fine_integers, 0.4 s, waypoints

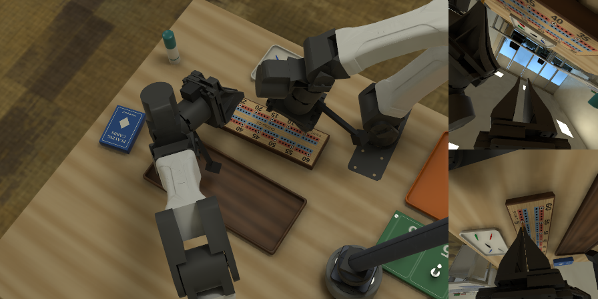R 195 -229 826, 29 -1 -96, 1 100 -1, 3. L 330 -205 894, -25 -95 -19, 93 -18 -32, 13. Camera -51 372 2055, 27 -36 -89, -89 -45 -9
19520,-22851,82643,130,28512,-182,310,33037,-20456,89417,13893,15007,-14929,1327

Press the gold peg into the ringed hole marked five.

19517,-22850,82115,136,28502,-194,0,33028,-20464,89429,13891,15026,-14932,1327
